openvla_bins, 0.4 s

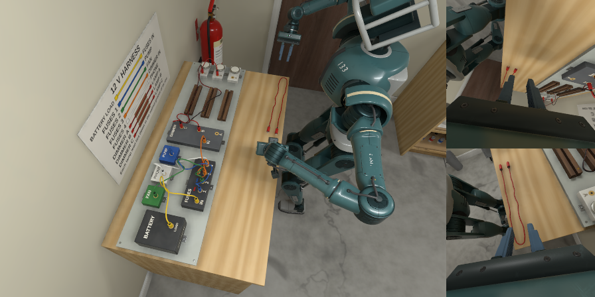R 312 -462 1319, -18 92 35, -95 -25 18, 29. L 184 -5 1031, 7 -11 99, -99 -12 6, 26. Base. Camera 1019, 1 -53 -85

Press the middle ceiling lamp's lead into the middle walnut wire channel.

128 128 128 128 128 128 66 128 128 128 128 128 128 61 128 103 129
